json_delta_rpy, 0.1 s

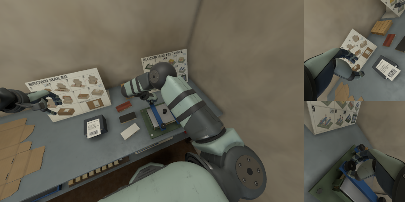R 527 -195 104, 0 1 -100, 3 -100 -1, 23, tips 10 22 104, 21 58 105, 4 57 105, -8 36 47. L 484 243 349, 0 0 -100, -99 17 -1, 36, tips 12 -15 104, 20 -63 105, 6 -63 105, -8 -34 55. Base. Head -23 53. Camera 124 -28 693, 56 -24 -80, -39 -92 0

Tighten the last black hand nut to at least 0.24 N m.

{"right": {"position": {"x": -0.3, "y": -0.3, "z": 0.0}, "rotation": {"roll": -0.2, "pitch": 0.0, "yaw": 0.3}, "grip": 0.10, "thumb": {"thumb_x": -3.9, "thumb_y": -9.9, "thumb_z": 4.5}, "index": {"index_x": 1.0, "index_y": 6.0, "index_z": 2.0}, "middle": {"middle_x": 0.0, "middle_y": 5.5, "middle_z": 2.6}}}
